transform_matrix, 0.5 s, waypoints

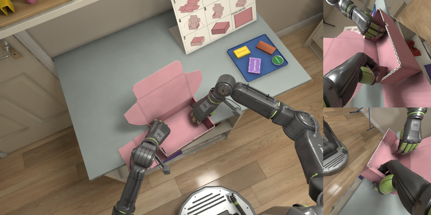R 492 -115 874, 2 -11 -99, -13 99 -11, 15, tips 16 35 122, 21 64 124, 4 66 124, -13 65 122, -27 66 109. L 517 94 895, 44 10 -89, -37 93 -8, 0, tips 15 -49 119, 19 -61 125, 4 -57 124, -12 -53 121, -28 -56 109. Base. Camera 215 116 1867, 38 -8 -92, -40 -91 -9
right matrix: -0.992 -0.127 0.016 0.492 -0.128 0.986 -0.109 -0.115 -0.002 -0.110 -0.994 0.874; gripper: 0.015; thumb: 0.016 0.035 0.122; index: 0.021 0.064 0.124; middle: 0.004 0.066 0.124; ring: -0.013 0.065 0.122; little: -0.027 0.066 0.109
left matrix: -0.819 -0.371 0.438 0.517 -0.367 0.925 0.098 0.094 -0.441 -0.081 -0.894 0.895; gripper: 0.000; thumb: 0.015 -0.049 0.119; index: 0.019 -0.061 0.125; middle: 0.004 -0.057 0.124; ring: -0.012 -0.053 0.121; little: -0.028 -0.056 0.109
base: 0.000 0.000 0.000

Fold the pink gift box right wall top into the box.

right matrix: -0.992 -0.128 0.014 0.493 -0.129 0.986 -0.105 -0.118 0.000 -0.106 -0.994 0.874; gripper: 0.000; thumb: 0.020 0.071 0.105; index: 0.020 0.042 0.116; middle: 0.004 0.054 0.120; ring: -0.012 0.057 0.120; little: -0.027 0.062 0.109
left matrix: -0.831 -0.372 0.413 0.515 -0.358 0.927 0.114 0.096 -0.425 -0.053 -0.903 0.879; thumb: 0.020 -0.074 0.102; index: 0.020 -0.038 0.115; middle: 0.004 -0.048 0.120; ring: -0.012 -0.049 0.119; little: -0.028 -0.056 0.110
